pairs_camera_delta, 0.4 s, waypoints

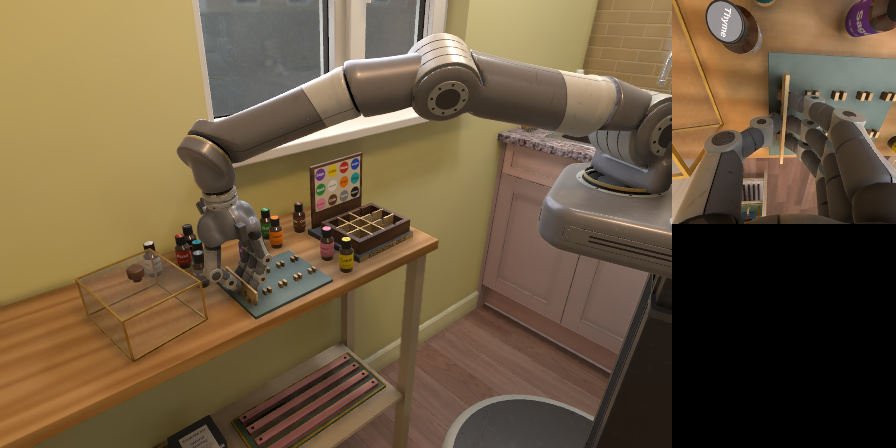R -193 112 889, 8 86 51, 76 -38 53, 0, tips 0 -13 176, 30 10 178, 0 10 178, -30 9 178. Base. Camera 543, -1 -89 -45

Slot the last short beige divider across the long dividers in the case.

position x=+7 y=-47 z=-17 thumb thumb_x=+0 thumb_y=+18 thumb_z=-9 index index_x=+0 index_y=-10 index_z=-4 middle middle_x=+0 middle_y=-8 middle_z=-3 ring ring_x=+0 ring_y=-9 ring_z=-4
